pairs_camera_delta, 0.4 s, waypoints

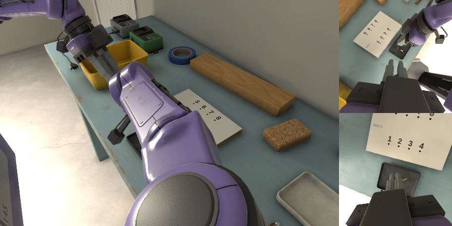R -39 45 647, 13 45 88, 87 37 -32, 4. L -141 -92 629, 53 79 31, -51 59 -63, 14. Camera 1332, -4 -75 -66

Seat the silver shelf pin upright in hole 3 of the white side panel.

R: position x=+10 y=-5 z=-5 rotation rx=-6.8 ry=+3.2 rz=+31.3 grip=-4 | L: position x=+10 y=+5 z=-6
